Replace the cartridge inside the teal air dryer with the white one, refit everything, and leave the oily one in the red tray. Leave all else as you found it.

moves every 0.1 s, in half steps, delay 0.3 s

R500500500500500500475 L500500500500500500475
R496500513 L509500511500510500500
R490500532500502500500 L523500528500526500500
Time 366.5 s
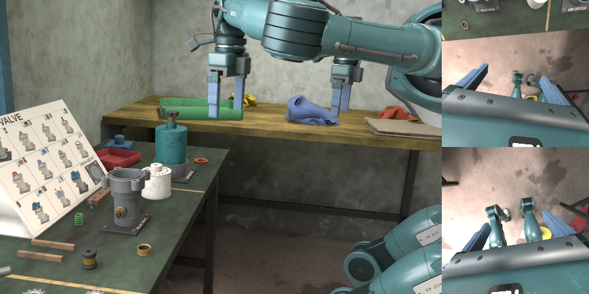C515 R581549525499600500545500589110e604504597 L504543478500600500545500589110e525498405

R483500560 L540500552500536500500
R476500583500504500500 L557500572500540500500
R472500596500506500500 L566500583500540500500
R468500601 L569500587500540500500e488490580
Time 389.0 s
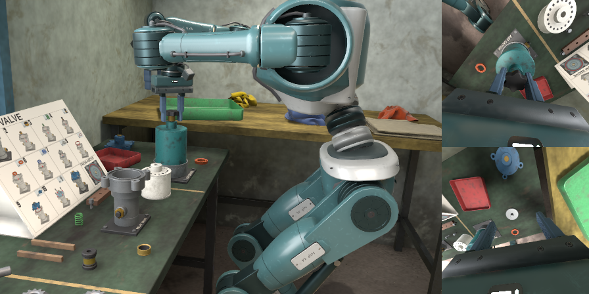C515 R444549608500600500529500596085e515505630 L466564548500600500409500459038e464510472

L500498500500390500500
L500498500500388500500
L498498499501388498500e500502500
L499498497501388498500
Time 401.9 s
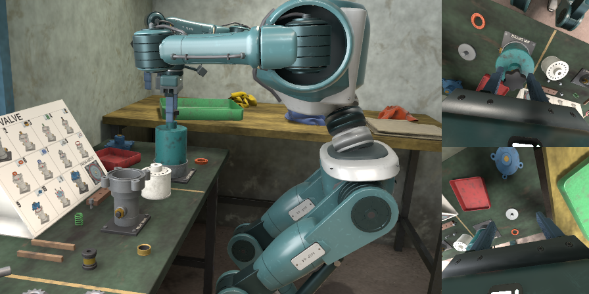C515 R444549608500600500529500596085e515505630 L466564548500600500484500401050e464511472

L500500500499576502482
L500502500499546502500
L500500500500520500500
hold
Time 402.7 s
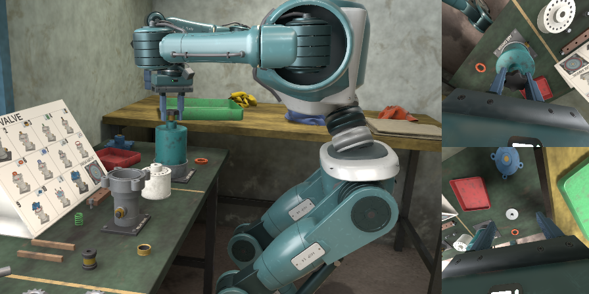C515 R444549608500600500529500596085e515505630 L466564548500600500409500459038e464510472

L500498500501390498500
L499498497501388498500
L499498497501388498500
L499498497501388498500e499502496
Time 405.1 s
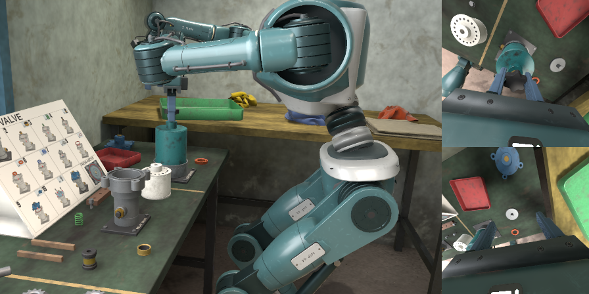C515 R444549608500600500529500596085e515505630 L466563548500600500474500597037e465518473

hold
L500500500500496500500
hold
hold
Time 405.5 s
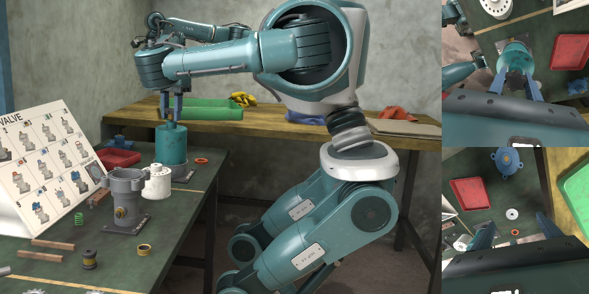C515 R444549608500600500529500596085e515505630 L466563548500600500421500561037e466520473

L500486500
L501470498e496478501
L499448496
R501500496500500500471 L493438487
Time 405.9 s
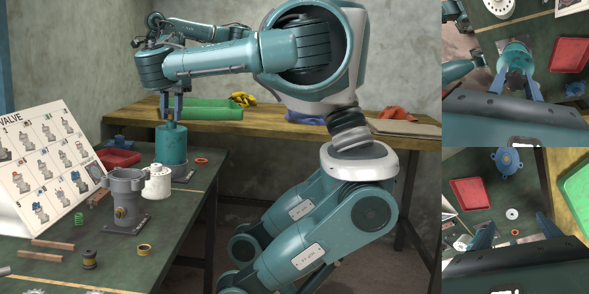C515 R444549608500600500529500596085e515505630 L466563548500600500418500557037e466520473

R508502480 L478450457e485452462
R515506459 L459472424e480460423
R523510434 L446486404500500500500
R529512415 L446494399
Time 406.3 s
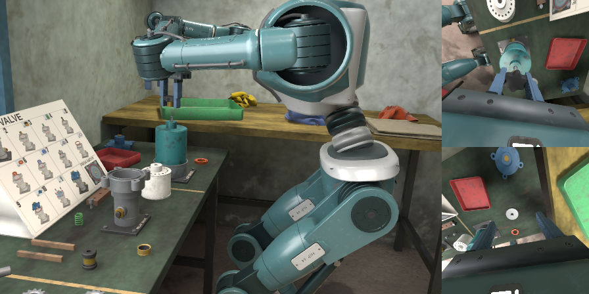C515 R444549608500600500529500596084e515506630 L465554547500600500418500558037e465515472

R534512404 L447496400
R535514400 L447498400
R535516400 L447498402
R533514399 L447496402
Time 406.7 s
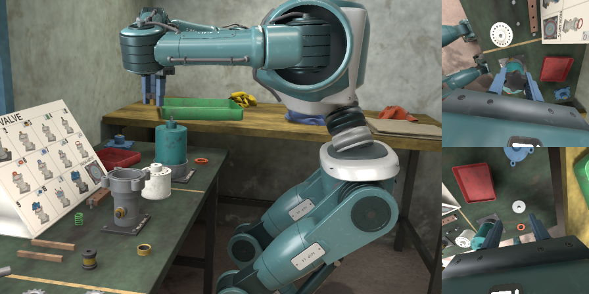C515 R449551593499600500529500596056e515507630 L454550526500600501418500558037e462510454

R535514400 L445496401497500501500
R535514402 L445496401e521492425
R534514406 L447496402e521488433
R530512411e461506463 L447496402
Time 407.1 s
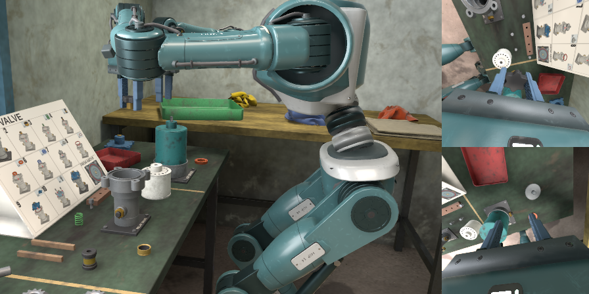C515 R457554572499600500529500596056e510509627 L443549505500600501418500558037e464511436

R523510432501500498500 L447496402
R517504453 L447494402
R509506478 L448498404
L450496411
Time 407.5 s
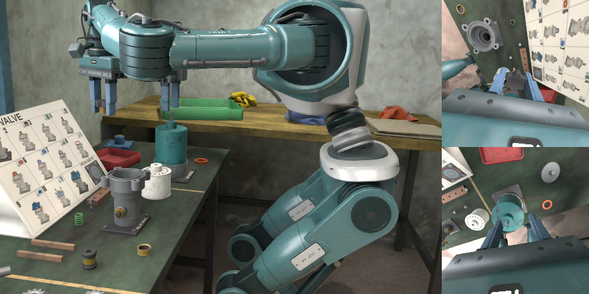C515 R464557552500600500529500596056e502511619 L432548484500600500418500558037e469509421

L463496430
R500500500 L474498450
L487498475
hold
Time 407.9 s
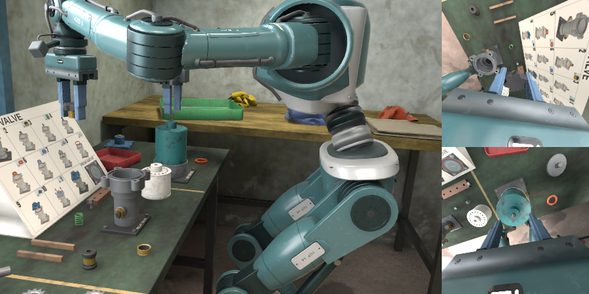C515 R466557548500600500530500596056e499511616 L422547464500600501418500558037e474508412

hold
hold
hold
hold
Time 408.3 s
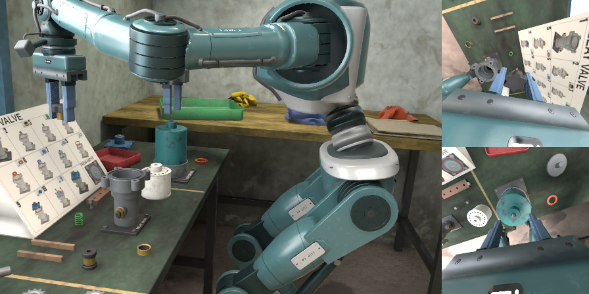C515 R466557548500600500530500596056e499511616 L419547459500600500418500558037e475508410

R496518499500500500494
R493536496
R495548496
R498546499
R500536500
R500522500
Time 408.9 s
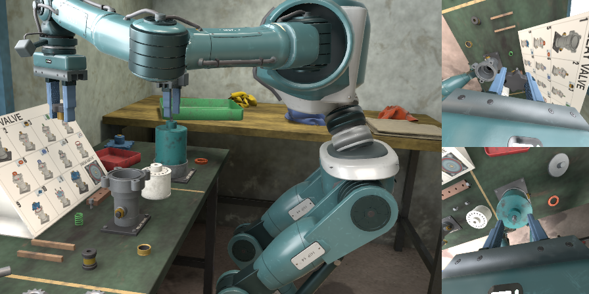C515 R465561548500600500529500596050e499512615 L419547459500600500418500558037e475508410

R500510500
hold
hold
R500500500500500500460
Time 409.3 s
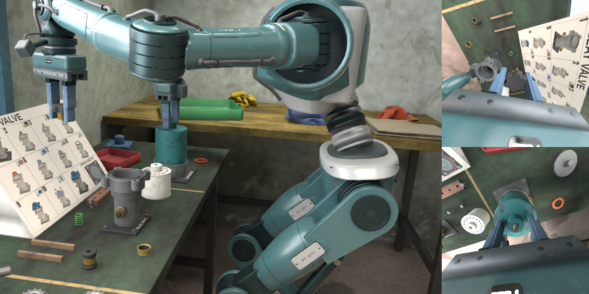C515 R465569547500600500529500596050e499516615 L419547460500600500418500558037e475508410

R500500500500500500460
R500502500500500500460
R502500501500500500463
hold
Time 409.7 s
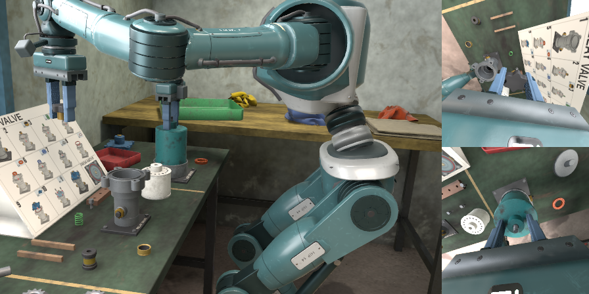C515 R465569547500600500529500596041e499516615 L419547460500600500418500558037e475508410

hold
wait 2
R500486500
R500468500
R498440499
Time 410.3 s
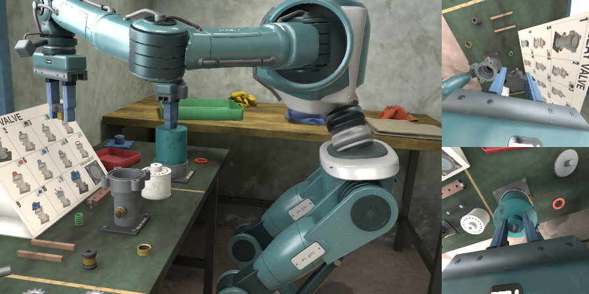C515 R465569548500600500529500596031e499516615 L419547460500600500418500558037e475508410

R498418499
R498402499
R500392500
R500386500e499420497
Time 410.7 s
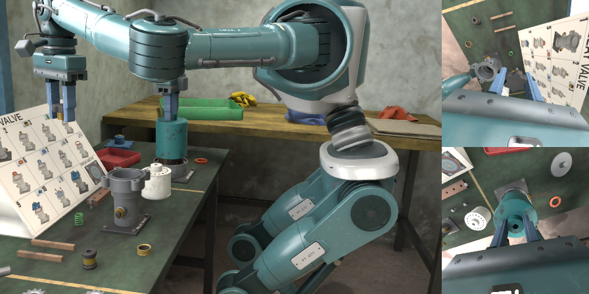C515 R465561548500600500529500596031e499514615 L419547460500600500418500558037e475508410

R501390504e508404500
R509412530e529426522
R521442561e547464544
R530482585e564498564
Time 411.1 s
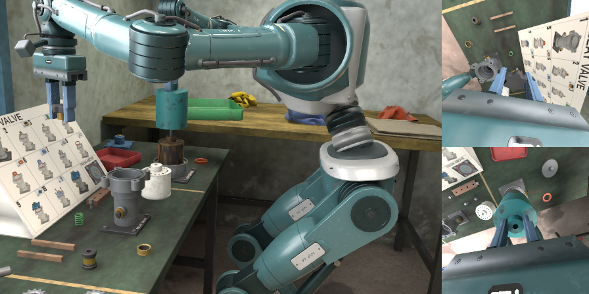C515 R465538548500600500529500596031e498501614 L419547460500600500418500558037e475508410

R535510597e575518569 L500500500
R537522602500500500500e587526571
R537524602e590526562
R538524600e591524551
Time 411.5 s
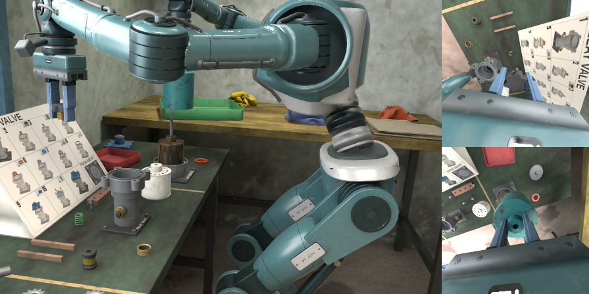C515 R470529562500600500529500596031e506492622 L419547460500600500418500558037e475508410

R538524600e593522544
R536526599e594520536
R535532597
R533548590
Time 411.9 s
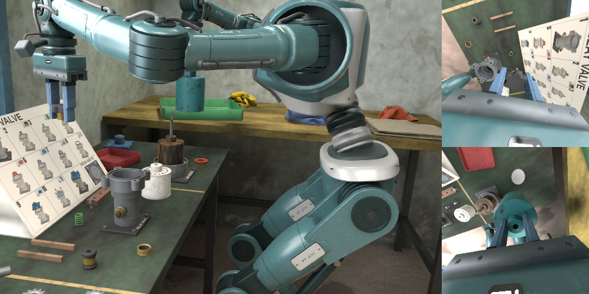C515 R477535583500600500529500596031e525497636 L419547459500600500418500558037e475509410

R528564578
R523582560
R517594541
R510600522
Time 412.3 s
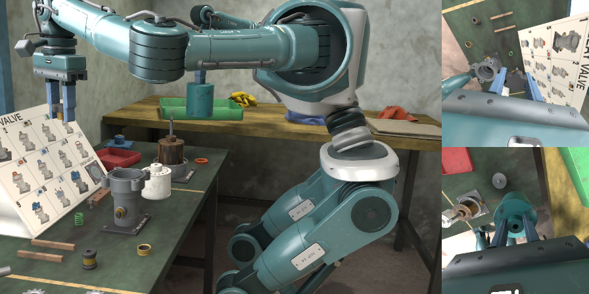C515 R484544604500600500529500596031e545502642 L419547460500600500418500558037e475509410

R503594509
R501574503
R500550500
R501524498
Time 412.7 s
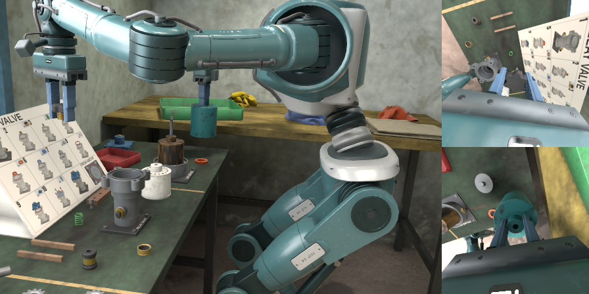C515 R487565611500600500529500596031e555506643 L419547460500600500418500558037e475509410

hold
hold
hold
hold
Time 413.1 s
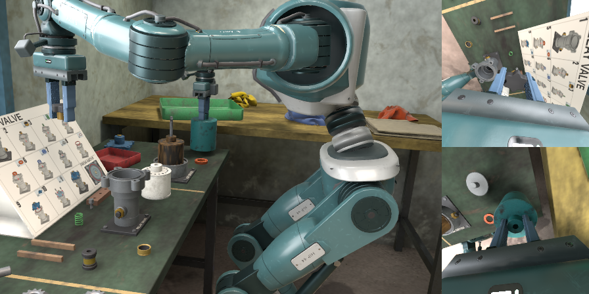C515 R487574611500600500529500596031e554508643 L419547460500600500418500558037e475509410

R500508500
R500518500
R500520500
R500514500
R500512500
R500510500
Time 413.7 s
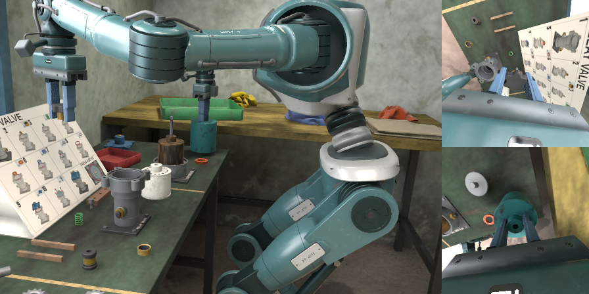C515 R487576611500600500529500596031e554509643 L419547460500600500418500558037e475509410

hold
hold
R502506501498500499510
R502504501498500499519
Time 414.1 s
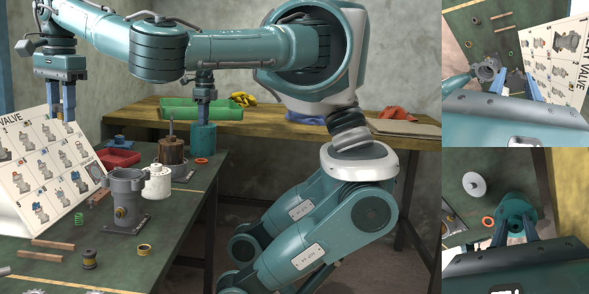C515 R486579611500600500529500596031e553509643 L419547459500600500418500558037e475509410

hold
hold
hold
R502500501
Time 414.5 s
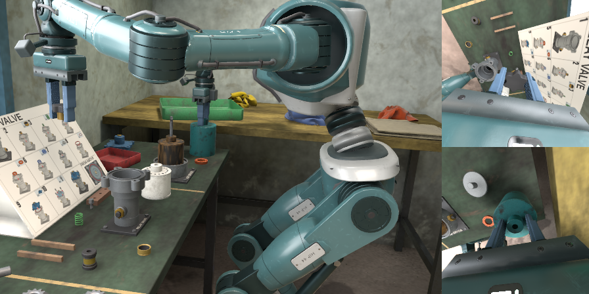C515 R486579611500600500529500596047e553509643 L419547459500600500418500558037e475509410

R502482501
R499458497
R494432486
R489422469
R479438439
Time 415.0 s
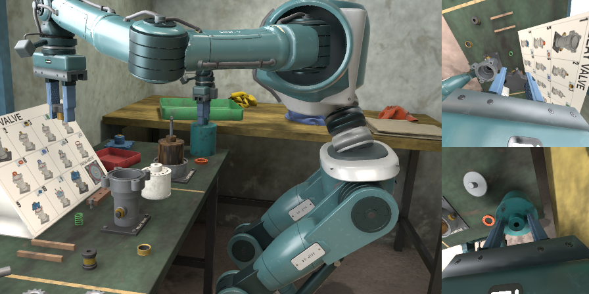C515 R487578611500600500529500596050e554509643 L419547460500600500418500558037e475509410

R468462415e423496491
R464478401e407496483
R465482399
R464482401
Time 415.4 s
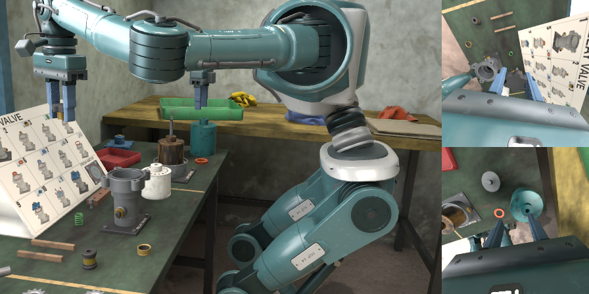C515 R484564605500600500529500596050e549508643 L419547459500600500418500558037e475509410

R464482401
R464482401500500500500
R464482401
R464482401
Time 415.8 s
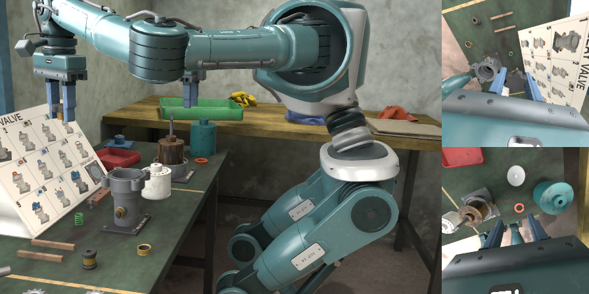C515 R477559583500600500529500596050e529507638 L419547459500600500418500558037e475509410

R465486403
R469514417e434500437
R476548436
R488580465
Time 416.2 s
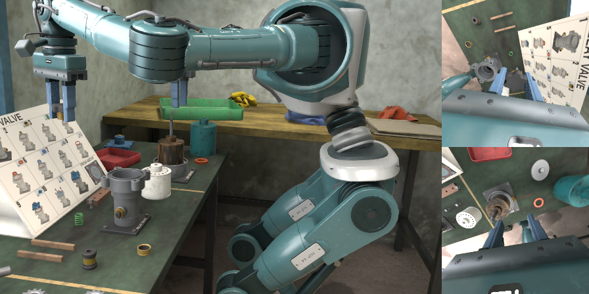C515 R469555559501600500529500596050e509507626 L419547459500600500418500558037e475509410

R497594489499500502497
R502584501499500502497
R501564503
R499542502
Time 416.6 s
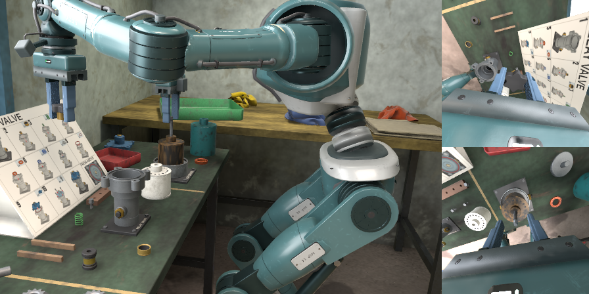C515 R465566547501600500529500596050e499510615 L419547459500600500418500558037e475508410

R500526500
R500512500
hold
hold
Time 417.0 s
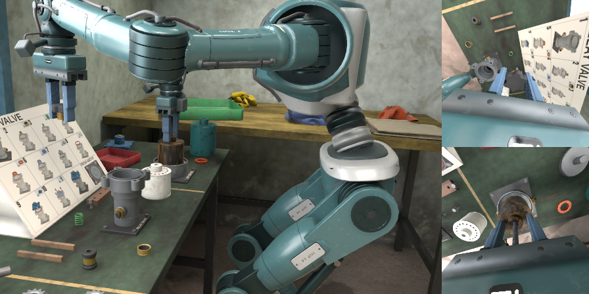C515 R465578548500600500529500596047e499517615 L419547459500600500418500558037e475508410

R502502501500500500460
R502502501500500500460
R502502501501500498460
R500502500501500498467
hold
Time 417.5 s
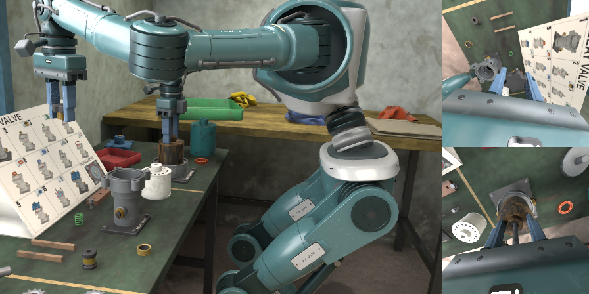C515 R465579547499600500529501596042e500518615 L419547459500600500418500558037e475508410

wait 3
R499492502
R499478502
R500458500
R500432500
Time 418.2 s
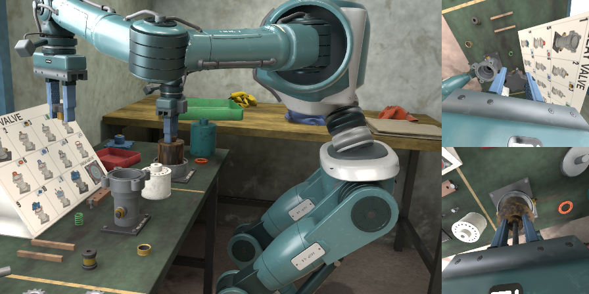C515 R465579547500600500529501596029e500518615 L419547459500600500418500558037e475508410

R498410499
R498386499
R498380499
R500386500
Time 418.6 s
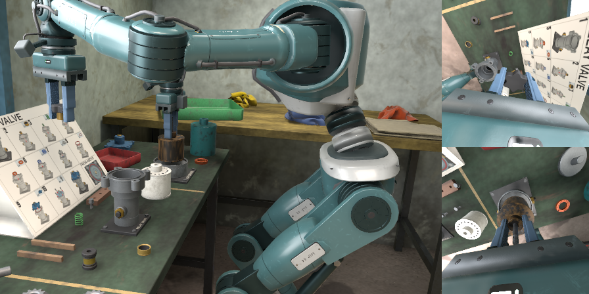C515 R465574547500600500529500596029e499515615 L419547459500600500418500558037e475508410

R500392500
R497394501
R491398503e498448493
R478412510e502442494
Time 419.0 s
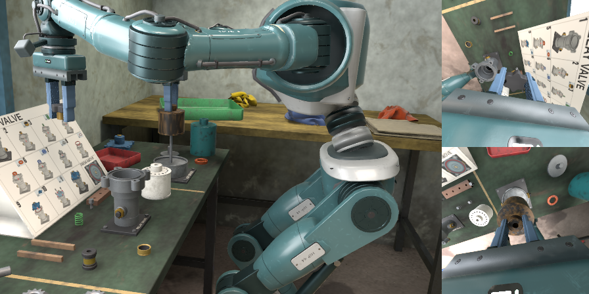C515 R465554548500600500529500596029e498506615 L419547460500600500418500558037e475508410

R453466523e503462497
R424512537e497492495
R411540543e490516491
R410544545e487524488
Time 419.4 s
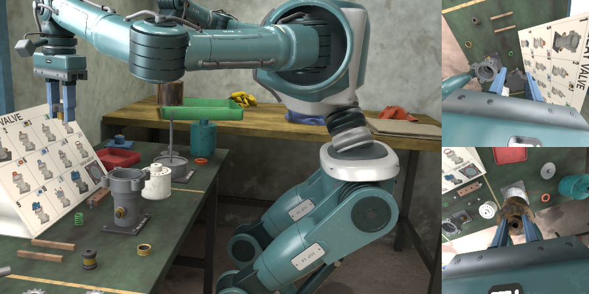C515 R463533549500600500529500596029e498495614 L419547459500600500418500558037e475508410

R411546543e484526483
R412550542e481526475
R414558540e480530471
R421566538e477532466
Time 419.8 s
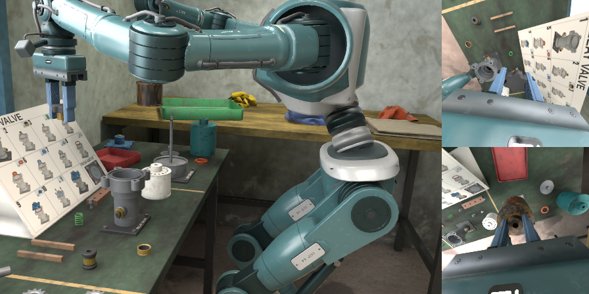C515 R446538557501600500529500596029e496496611 L419547459500600500418500558037e475509410

R435580534e479536466
R447592528e483544467
R463598518e489544474
R478594510e489544476
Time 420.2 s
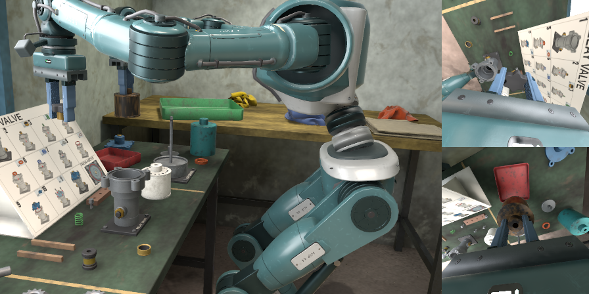C515 R428550565501600500529500596029e491502605 L419547460500600500418500558037e475508410

R490578505e495538484
R497556501e499528491
R500528500e499514496
Re499504497
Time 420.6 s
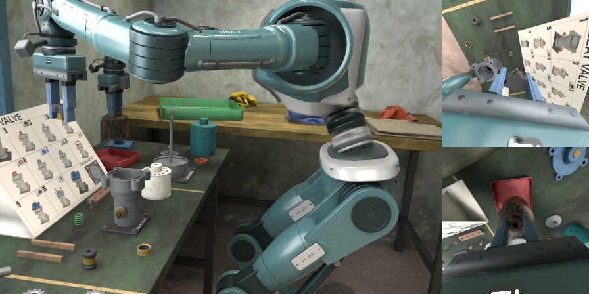C515 R419569569501600500529500596029e488510598 L419547459500600500418500558037e475509410

hold
hold
R502514501
R502530501
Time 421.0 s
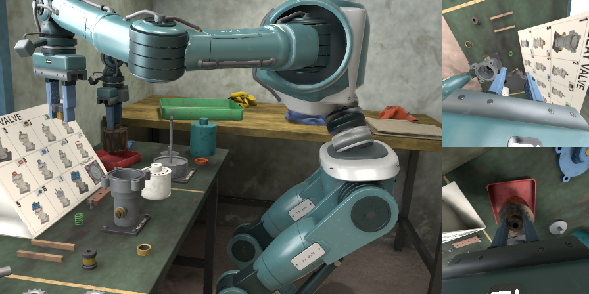C515 R418577569500600500529500596029e488514597 L419547460500600500418500558037e475508410

R500542500
R498540499
R500534500
R500524500
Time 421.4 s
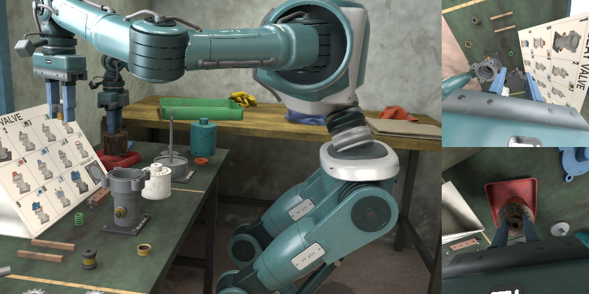C515 R419581569501600500529500596029e488516597 L419547460500600500418500558037e475508410

R500518500499500502500
R500512500
R502508501
hold
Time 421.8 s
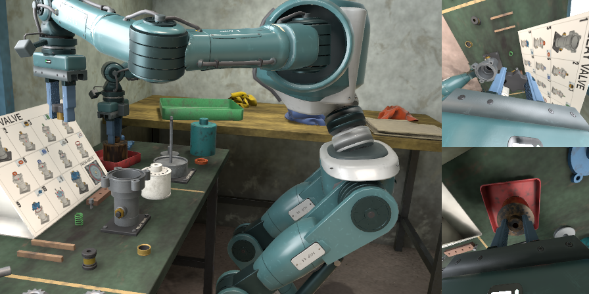C515 R419588569501600500529500596029e488520595 L419547459500600500418500558037e475508410

hold
R502520501500500500510
R502516501500500500519
hold
hold
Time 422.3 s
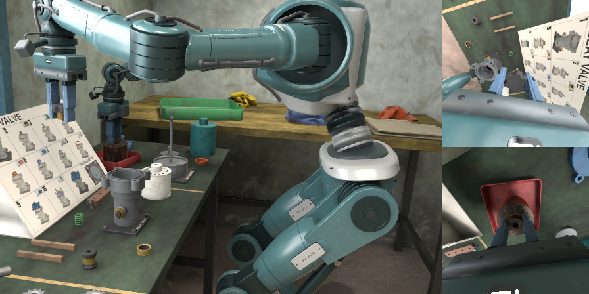C515 R418589569500600500529501596029e488520595 L419547459500600500418500558037e475508410

hold
R502512501
R504494501
R504472501
R504436493
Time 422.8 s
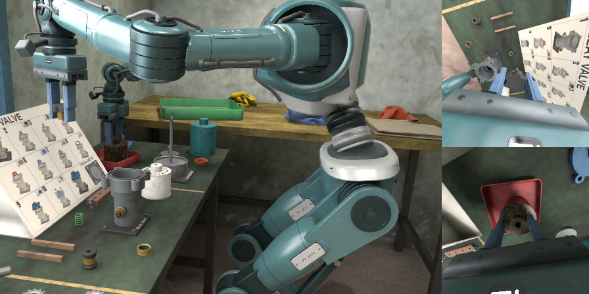C515 R418589569499600500529501596048e488520595 L419547459500600500418500558037e475508410

R512416481500500500506
R528426458
R543450436e505468516
R552474422
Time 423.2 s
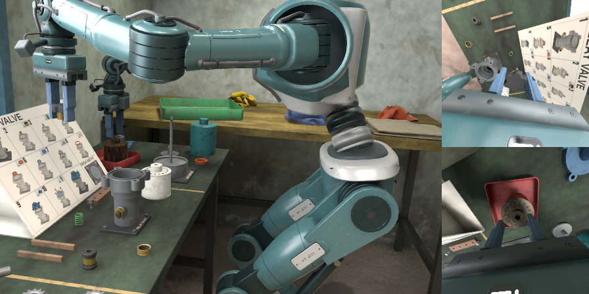C515 R419580568499600499529501596048e488517597 L419547459500600500418500558037e475508410

R556492415
R558500413
R558502413
R558500413
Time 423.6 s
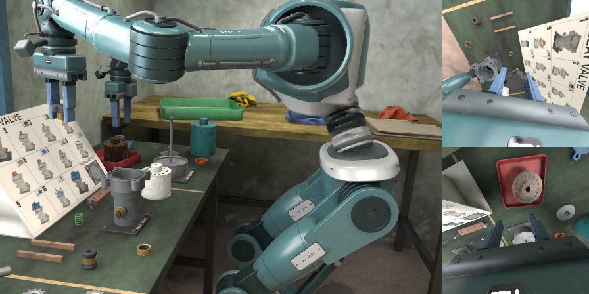C515 R429570554499600500529500596054e489510600 L419547459500600500418500558037e475509410

R558500413
R558500413
R557502413
R557502413
